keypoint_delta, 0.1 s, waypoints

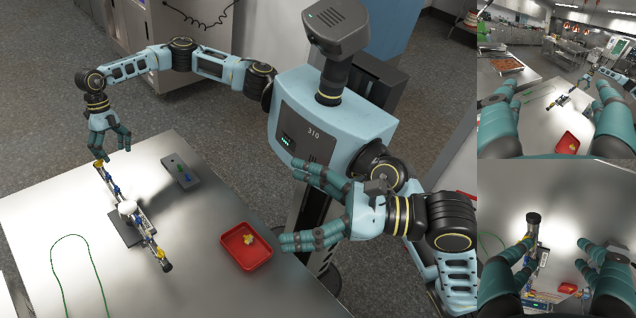R -332 778 792, 19 93 -31, 61 14 78, 62, tips 19 -40 131, 19 38 131, -19 38 131, -19 -38 131. L 117 447 355, -95 19 25, 20 -24 95, 112, tips 19 66 131, 19 -66 131, -19 -66 131, -19 66 131. Base. Camera 1738, 4 70 71, 100 -6 0

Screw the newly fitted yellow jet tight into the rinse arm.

R507500488513501505499499503t500504500i500500500m500500500r500500500 L500500500501500500500500500 B500500500
